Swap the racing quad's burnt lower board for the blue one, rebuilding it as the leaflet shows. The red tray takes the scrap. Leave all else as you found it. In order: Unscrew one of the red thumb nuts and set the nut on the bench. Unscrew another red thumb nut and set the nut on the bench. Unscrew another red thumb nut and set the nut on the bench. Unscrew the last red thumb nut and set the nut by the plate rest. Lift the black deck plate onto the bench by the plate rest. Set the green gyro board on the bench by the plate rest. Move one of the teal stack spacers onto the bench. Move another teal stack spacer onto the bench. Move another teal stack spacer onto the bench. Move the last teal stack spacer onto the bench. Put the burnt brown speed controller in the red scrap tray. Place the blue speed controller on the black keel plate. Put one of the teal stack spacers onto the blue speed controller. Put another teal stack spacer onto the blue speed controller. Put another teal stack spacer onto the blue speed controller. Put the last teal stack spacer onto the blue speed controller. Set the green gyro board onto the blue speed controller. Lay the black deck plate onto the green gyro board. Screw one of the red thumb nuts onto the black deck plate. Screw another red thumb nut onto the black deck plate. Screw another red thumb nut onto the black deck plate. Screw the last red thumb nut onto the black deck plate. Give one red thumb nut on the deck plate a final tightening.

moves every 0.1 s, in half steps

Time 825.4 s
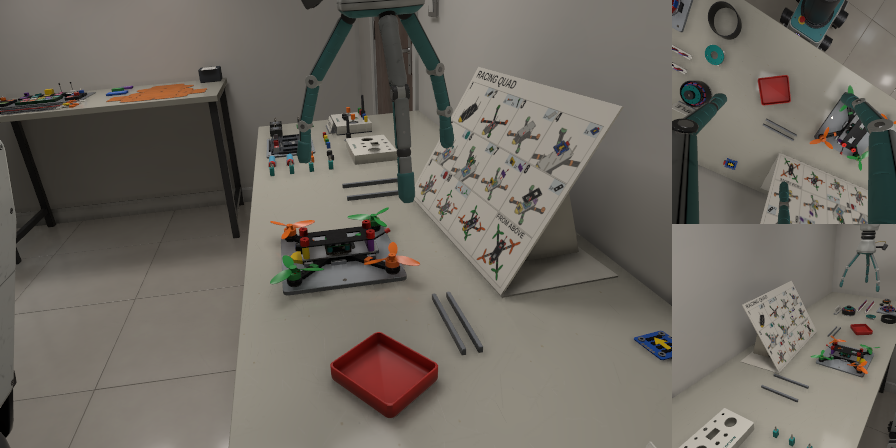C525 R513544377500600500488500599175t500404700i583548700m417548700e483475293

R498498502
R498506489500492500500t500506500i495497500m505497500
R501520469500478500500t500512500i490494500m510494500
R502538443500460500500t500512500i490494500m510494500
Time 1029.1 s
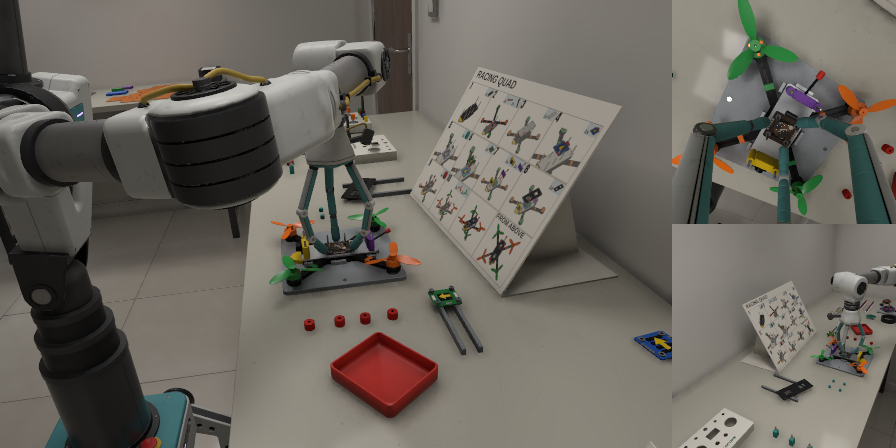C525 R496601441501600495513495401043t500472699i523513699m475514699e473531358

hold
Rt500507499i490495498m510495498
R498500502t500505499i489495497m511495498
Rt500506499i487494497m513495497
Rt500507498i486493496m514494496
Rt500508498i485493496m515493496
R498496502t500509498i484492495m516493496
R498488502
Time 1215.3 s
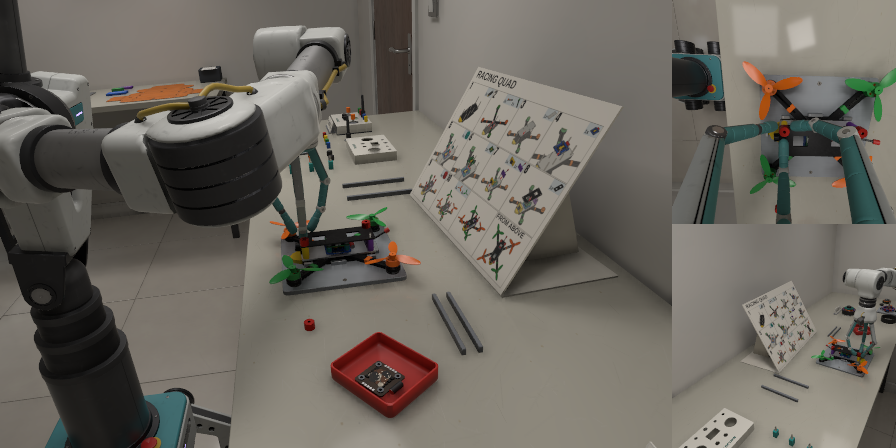C525 R481595444500600500597500474022t500483700i515508700m485508700e473535357

R498496502500348500500
R497496503500348500500
R498498502500350500500
R498500502498376500500
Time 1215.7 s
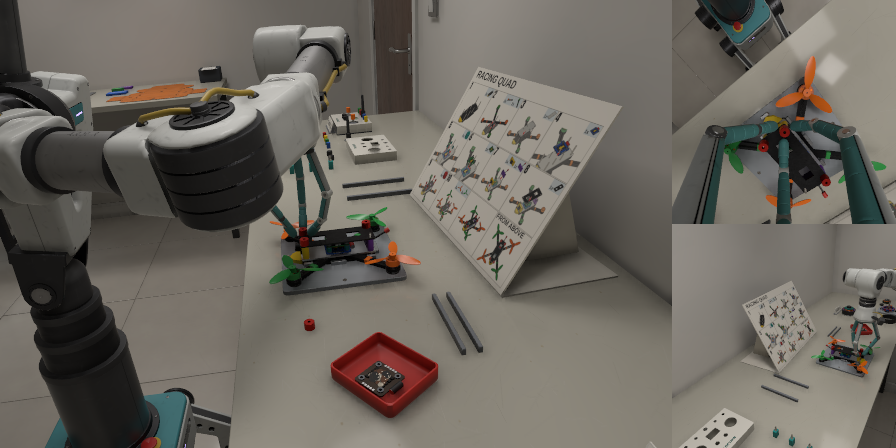C525 R481595444500600500581500559022t500483700i515508700m485508700e473536357

R498498502498424500500
R498498502500466500500
hold
R498498502
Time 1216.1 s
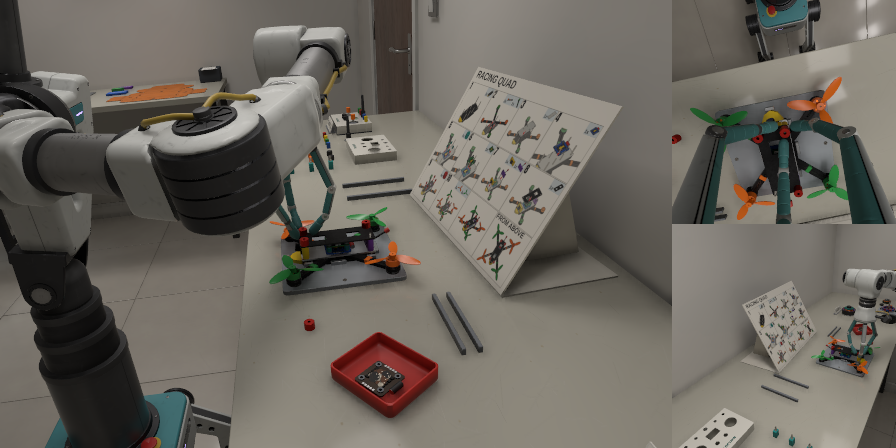C525 R481595444500600500557500582022t500483700i515508700m485508700e473537357

hold
Rt500503500i497499500m503499500
Rt500505500i496497500m505498500
Rt500505500i496497500
Rt500505500i496497500m504497500
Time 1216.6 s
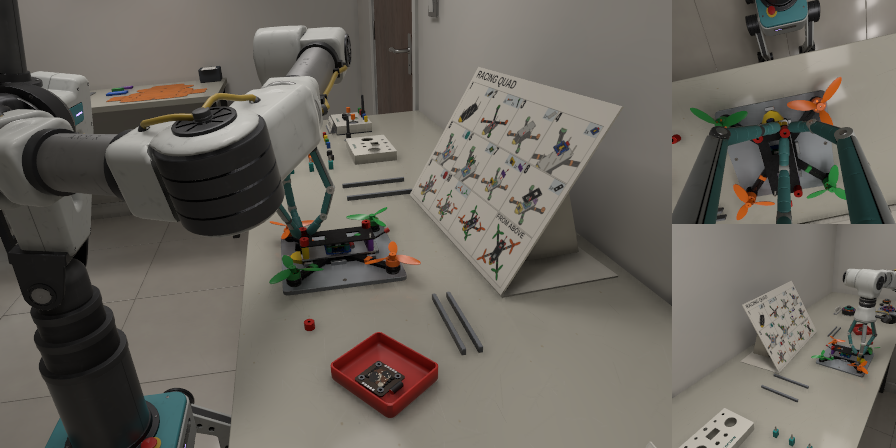C525 R481595444500600500557500582013t500488700i512506700m488507700e473537357

Rt500505500i499500500m501500500
Rt500502499i497498499m503498499
Rt500507497i490494496m510495496
Rt500511495i484491493m516491493
R498498502500508498500t500513495i482490492m517490493
R498498502500548498500e497492495
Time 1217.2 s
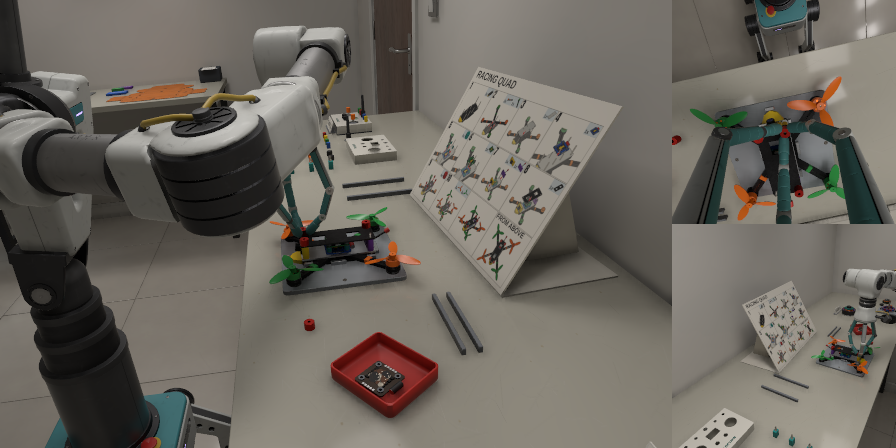C525 R481595444500600501559500581009t500490699i510505699m490506699e473537357

R500496502500594500500m516491493
R500496502500630500500
R500498502500644500500
R498498502500648500500
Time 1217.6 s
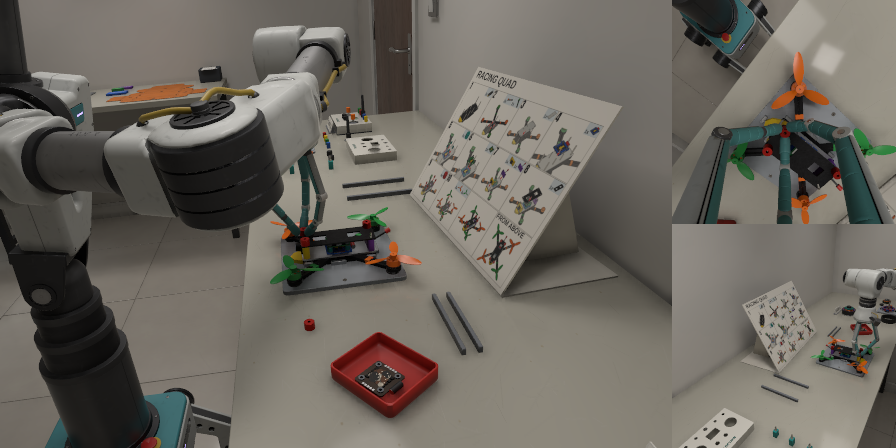C525 R481595444500600500598500521009t500491699i511503699m491507699e473535357

R498498502500648500500i481494493e497492495
R498498502500648500500m514488494
R498496502500648500500t500509497i482498494m510488495
R498496502502648500500t500511496i481498493m512487494e495492493
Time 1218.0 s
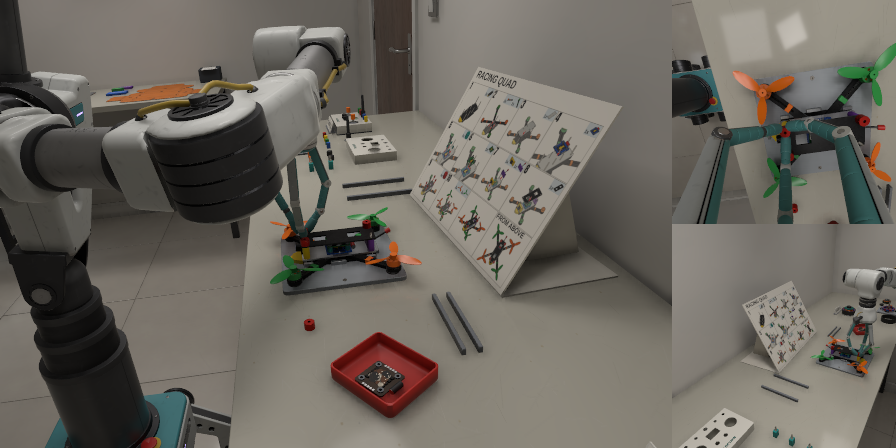C525 R481595445500600500579500439009t500491699i511503699m492508699e473534357

R498498502502648500500i479497493m512486494
R498498500500648500500i479497493
R498498500500640500500i479498493
R498498500500600500500
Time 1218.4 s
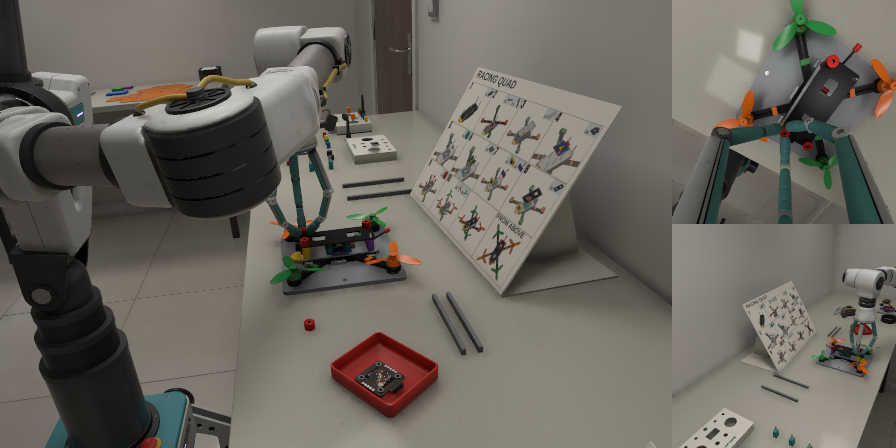C525 R481595445500600500507500400009t500490699i511503699m491507699e472533357

R496498499500554500500
Ri479499493m513486493
hold
hold
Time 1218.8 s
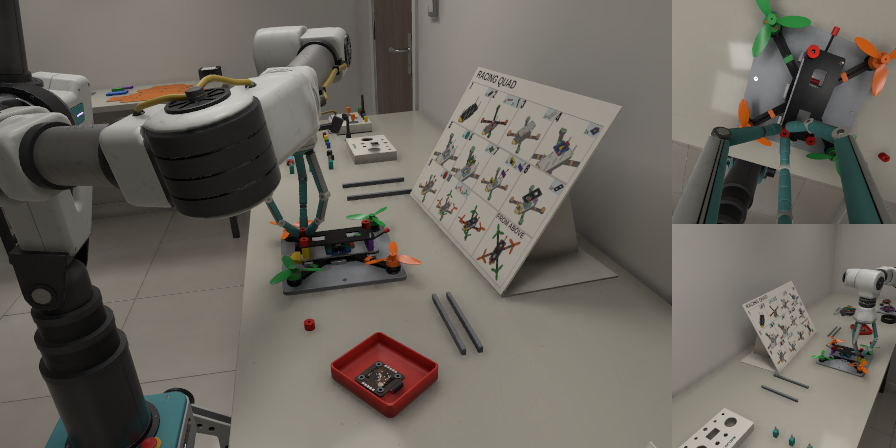C525 R481595445500600500492500400009t500490699i510503699m491507699e472533357

Ri479500493m513485493
R496498499500512500500e497494497
R496498499500534500500
R496496499500554500500
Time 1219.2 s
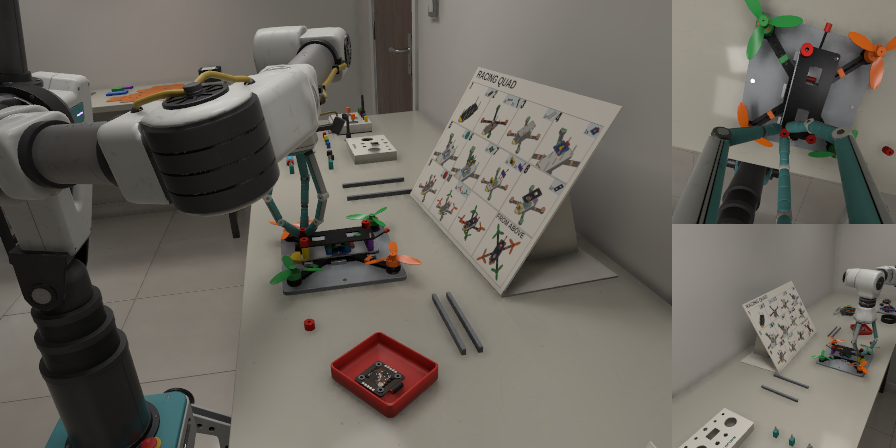C525 R481595445500600501481501402009t500490699i510504699m491506699e472532357

R496498501500566500500i479501493m513485493
R496498501500570500500
R496498501500572500500
R496496501500572500500
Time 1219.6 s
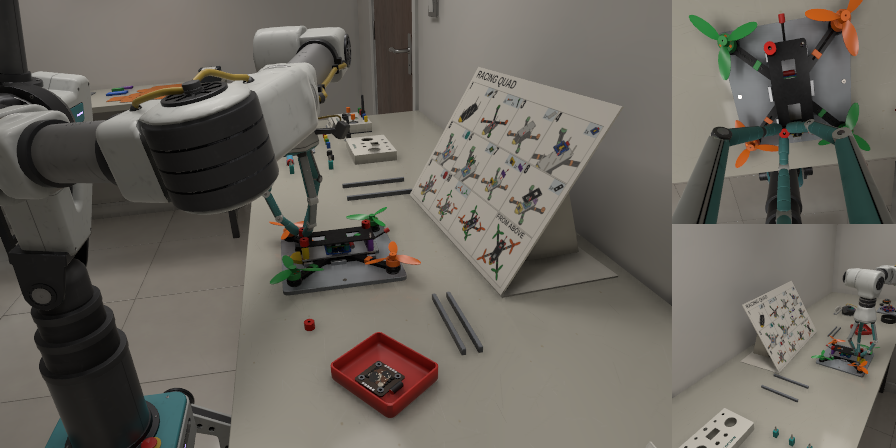C525 R481595445500600501443501418009t500490699i510505699m490506699e472531356

R496498501500570500500
R496498501500570500500e498494500
R496498501500570500500
R496496501500572502500
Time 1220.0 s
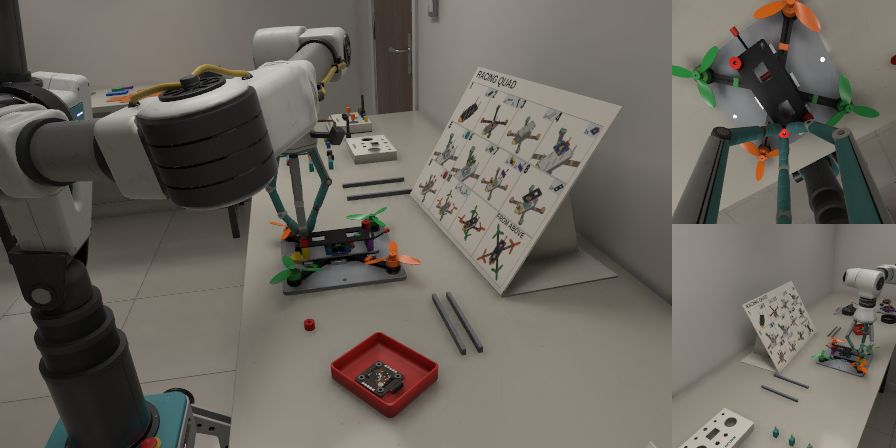C525 R481595444501600500415501447009t500490699i509505699m490506699e472530356

R496496501500572502500
R495496503500572500500
R495498503500570500500
R495498503500570500500e497494495
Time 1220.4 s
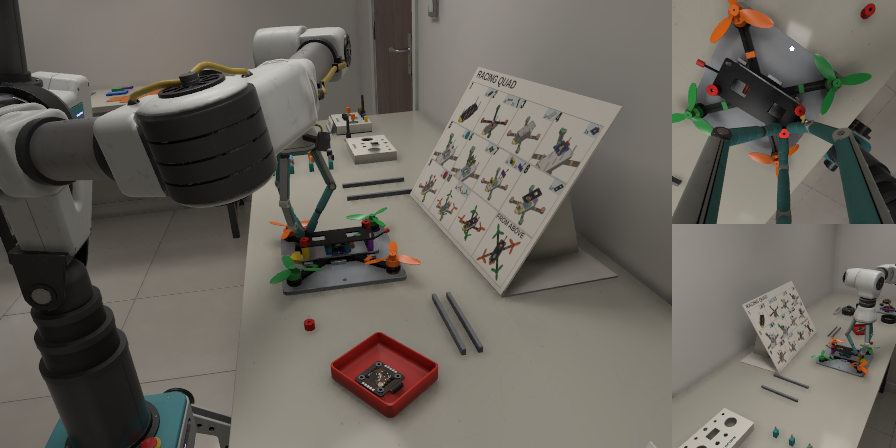C525 R481595444500600500401500487009t500490699i509505699m489505699e472530356

R495498503500570500500
R495496503500570500500
R495498503500572500500
R496498501500572500500
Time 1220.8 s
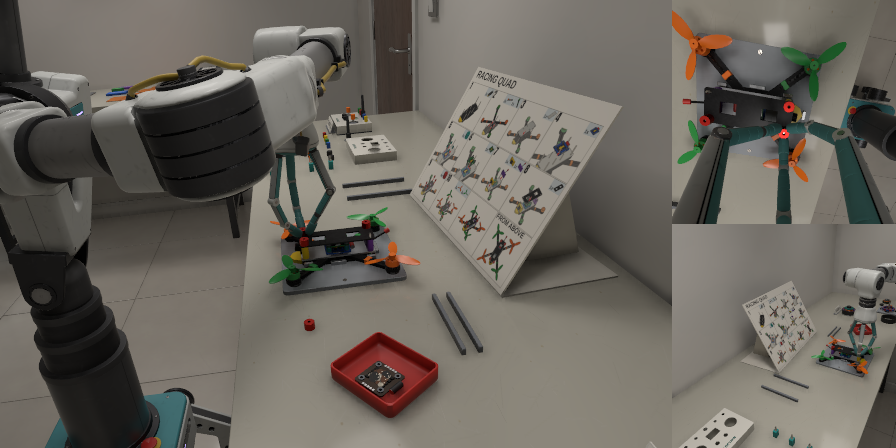C525 R481595444500600500404500528009t500490699i509505699m489506699e472528357

R496496501500572500500
R497496503500570500500e497492495
R497496503500570500500
R498498502500572500500i484496494
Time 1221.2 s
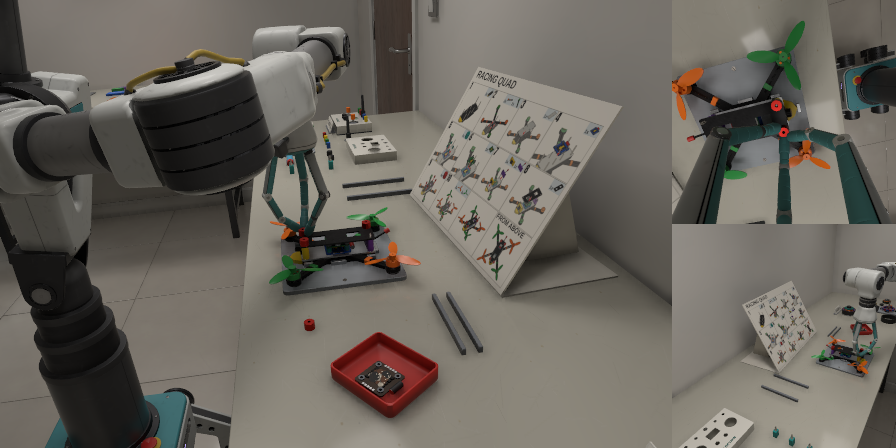C525 R481595445500600500424500565009t500489699i496511695m490502699e471527357

R498498502500572500500i498489498
R494498499500572500500t500513496i503489500m514496495
R492498500500570500500t500513496i502489500m513503497
R492498500500558502500
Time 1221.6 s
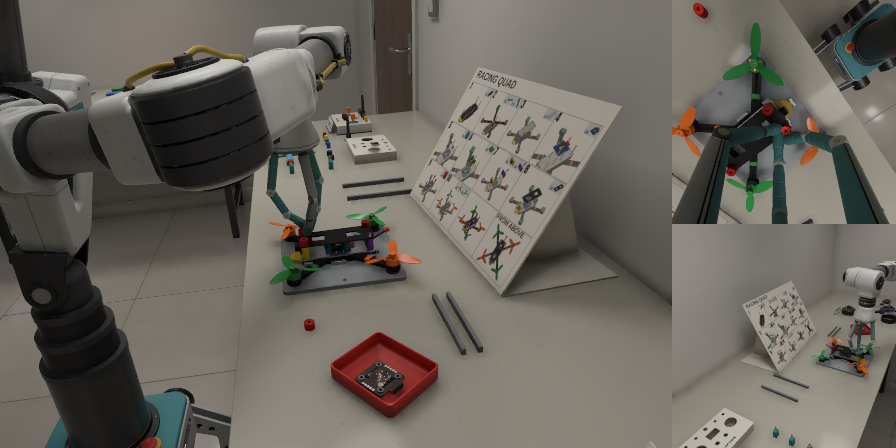C525 R482595445501600500457500590006t500491699i493508695m494494696e471526357

R492500500500536502500
Rt500513495i500488498
hold
hold
hold
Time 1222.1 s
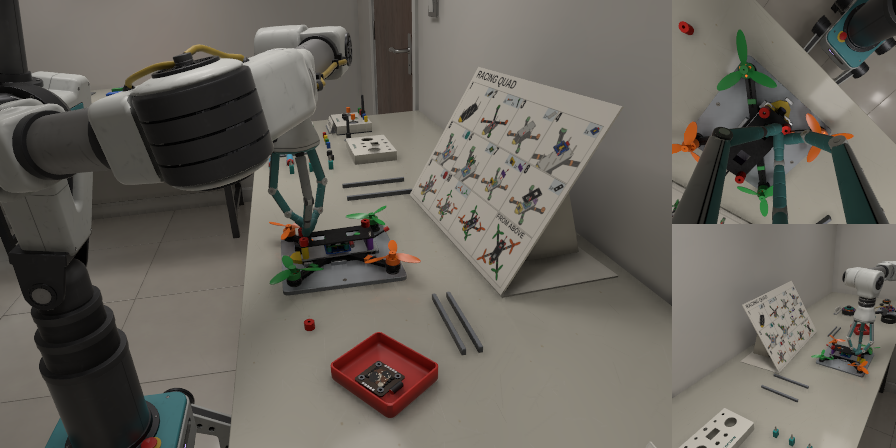C525 R482595444500600500467500595006t500491699i493508695m494495696e471526357

R498498502500500500500
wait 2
Rt500514495i498488497m514500496
hold
R498498502500500500500
Rt500514495
Rm513501496
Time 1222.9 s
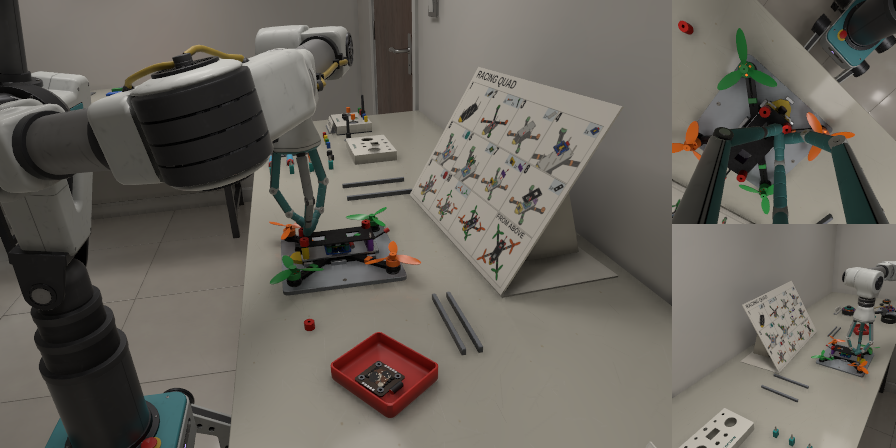C525 R482595444501600500469500595004t500492699i493507695m494496696e471526356

Rt500513495
R498498502500500500500
Rt500512495m513501496
Rm512502496
Rt500511495
Rt500509496i498493498m509502497
Rt500501499i506498502m501507501
Rt500494500i511501503m494510503
Rt500489501i517504504m489514504
Rt500490501i519504504m490512503
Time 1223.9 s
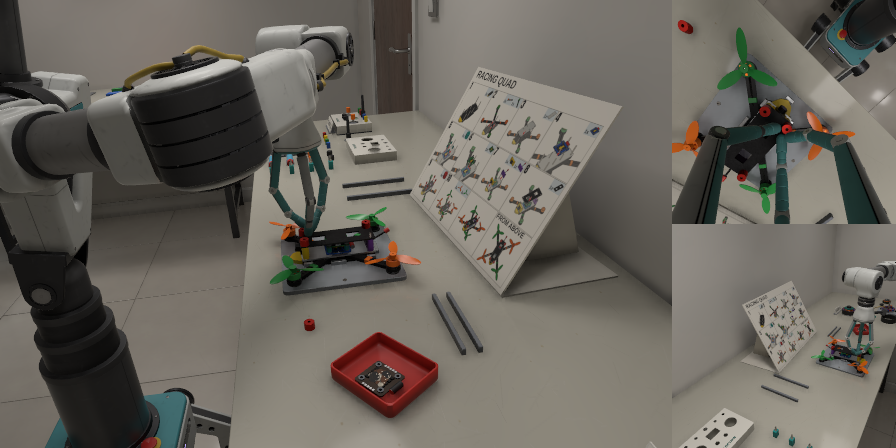C525 R482595445501600501469500595012t500486699i497510696m488504698e471526356

Ri522500504m495508501
R496498501500498500500t500499500i523499504m499502500
R494498501498466500500t500501500i512497501
R489498502498424502500i499499500m501499500
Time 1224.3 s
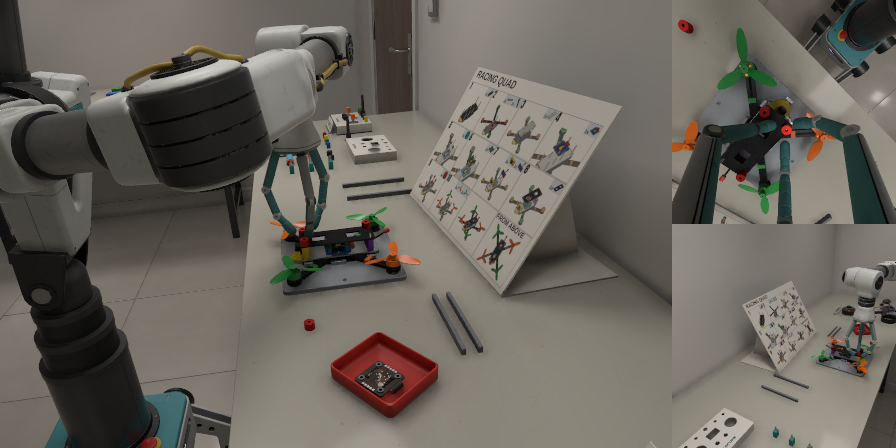C525 R482595445501600501465500594030t500481699i522510700m483511699e471526356

R487500501498386502500t500501500i494499499
R491500502500364500500i493499499m501499500
R496498501500354500500t500501500m501499500e499514494
R498496502500350498500
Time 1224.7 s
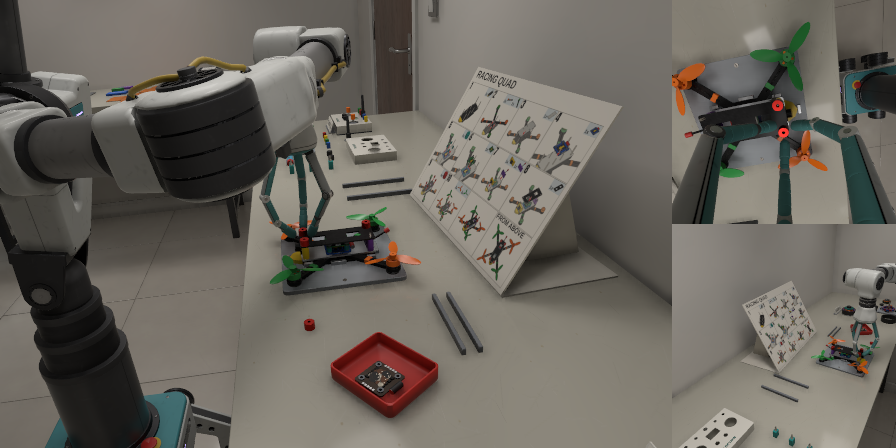C525 R481595445500600500411500546024t500482699i515509699m484510699e472529357

R498498502498350500500m500499500
R498498502498350500500m501498500
R498498502498350500500e500512498
R498498502500348500500
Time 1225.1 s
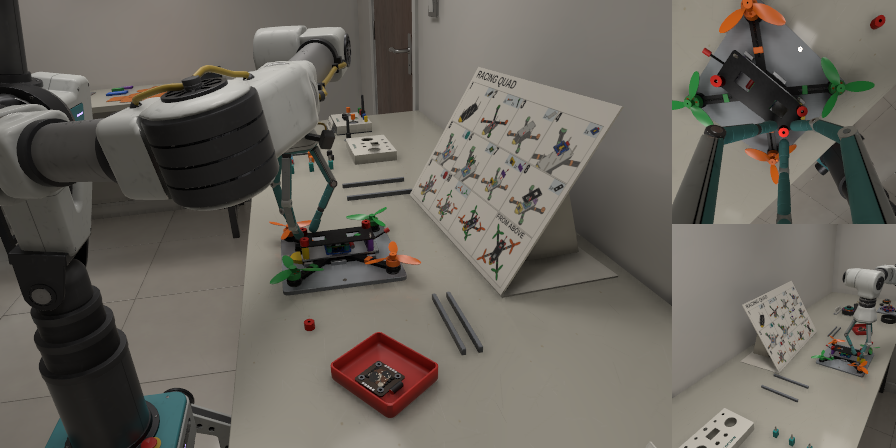C525 R481595444500600500408500460022t500482699i515508699m485509699e472531357

R498498502500348500500
R498498502500348500500e499512496
R500498502500350500500
R498498502500350498500
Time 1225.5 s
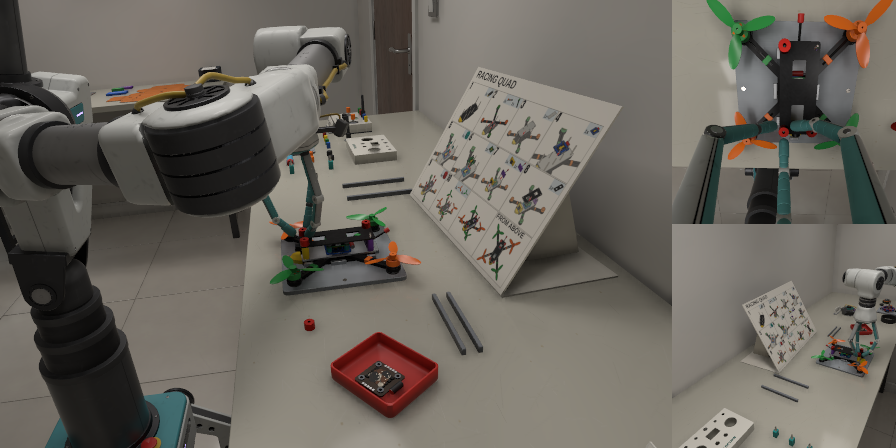C525 R481595444500600500473500404022t500482699i515508699m486508699e472532357

R498498502500348498500
R498498502500348498500e498512498
R498498502498348500500
R498498502498350500500
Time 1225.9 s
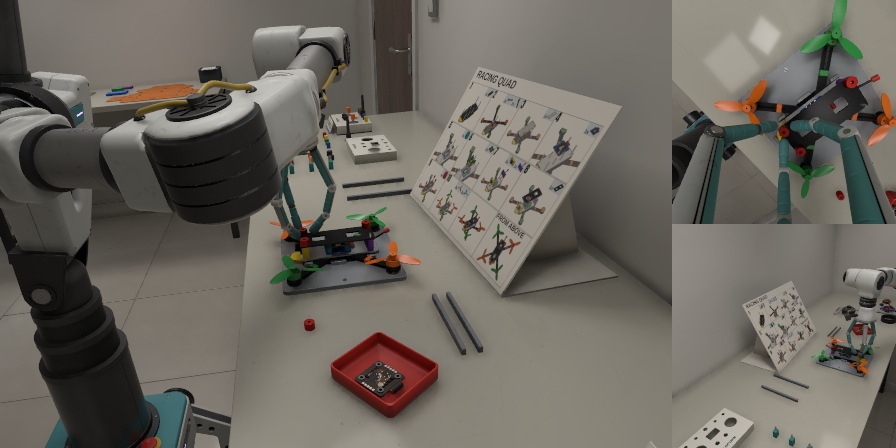C525 R481595444500600500558500419022t500482699i515508699m486508699e472534357

R498498502498350500500e498508498
R498498502500348500500
R497496503500348500500
R497498503500348500500
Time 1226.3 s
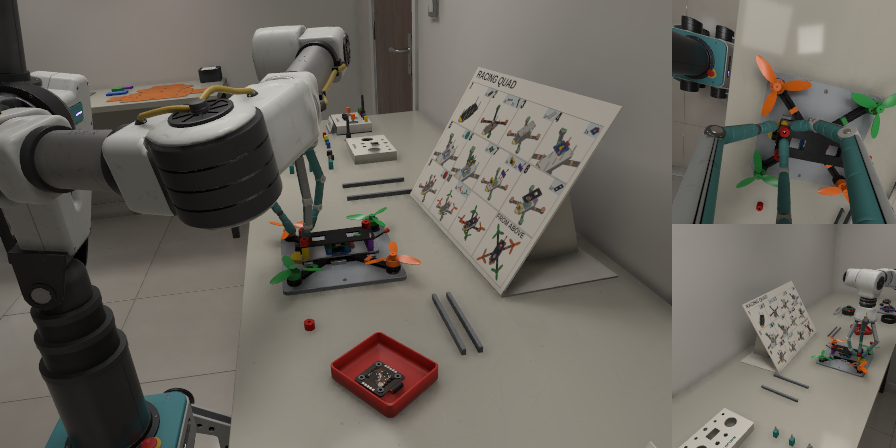C525 R481595444500600500600500494022t500482699i515508699m486508699e473535357

R500498502498350500500e500508498
R498498502498350500500
R498496502498372500500
R498498502500418500500
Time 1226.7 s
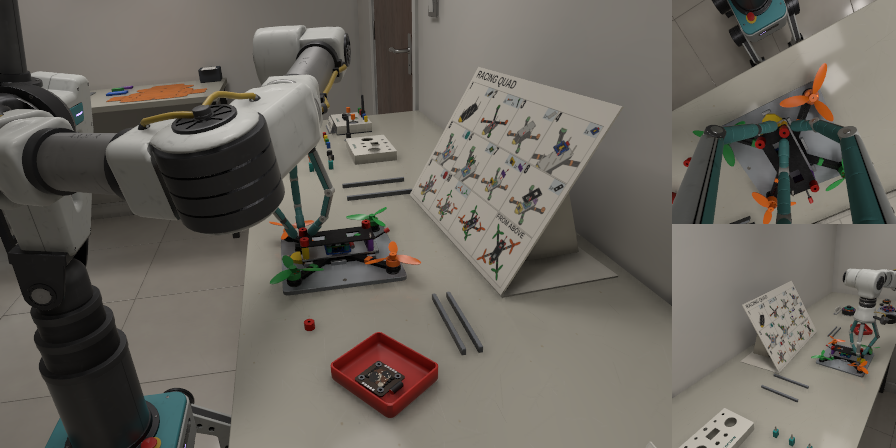C525 R481595444500600500570500572022t500482699i515508699m486508699e473537358

R500498502500462500500
hold
hold
hold
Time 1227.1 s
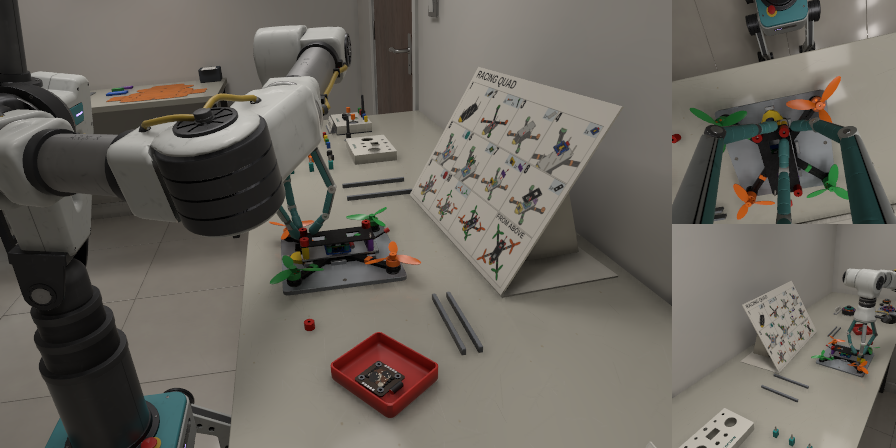C525 R481595444500600500557500582022t500482699i515508699m486508699e473537358

Rt500502500i499499500m502499500
Rt500505500i496498500m504498500
Rm504498500
Rt500505500i496498500m504498500
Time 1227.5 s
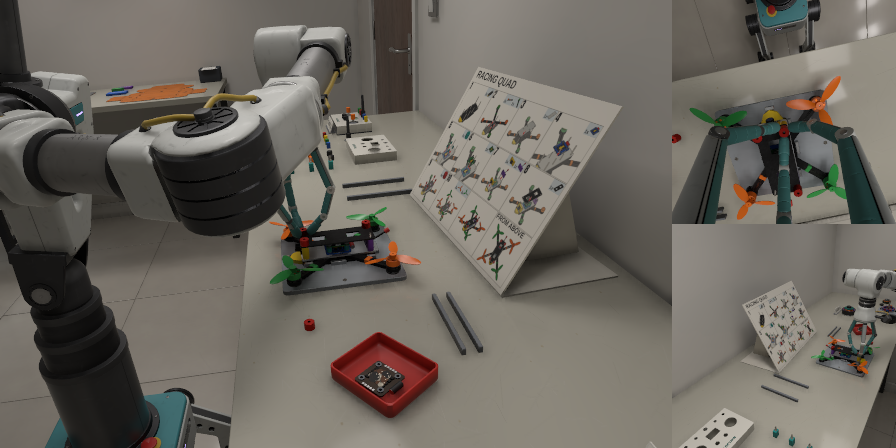C525 R481595444500600500557500582013t500487699i511507699m489507700e473537358

Rt500505500i496498500m504497500
Rt500500501i496498500m500500499
Rt500504498i495497498m506497497
Rt500509496i490494495m512493495
Rt500510496i489493495m513493495
Rt500509497
Rm511493496
hold
Rm510492496
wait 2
R498498502500522500500
R498498502500546500500
